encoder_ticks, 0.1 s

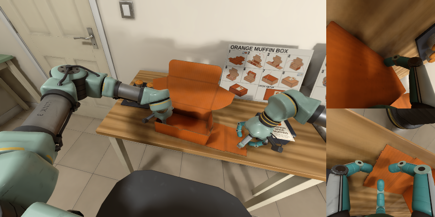R joints 86 50 -95 102 -116 89 121, 493 -241 15, 2 16 -99, 11 98 16, 40, tips 0 -28 132, 24 14 133, -24 14 133. L joints 89 30 -106 109 -153 89 139, 564 133 16, 50 6 -87, 17 97 16, 5, tips 0 16 132, 4 -6 132, -7 -5 132. Torso joints 285. Base. Head 14 44. Camera 99 19 525, 70 18 -69, 24 -97 0
3022,2614,966,3203,731,3060,3428,40,0,-28,132,24,14,133,-24,14,133,3066,2395,837,3289,306,3056,3634,5,0,16,132,4,-6,132,-7,-5,132,285,0,0,2048,2208,2548

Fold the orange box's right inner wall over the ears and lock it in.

3000,2616,977,3184,746,3036,3414,40,0,-28,132,24,14,133,-24,14,133,3041,2379,808,3285,228,3068,3688,7,0,1,121,-16,9,111,14,8,112,284,0,0,2048,2208,2548
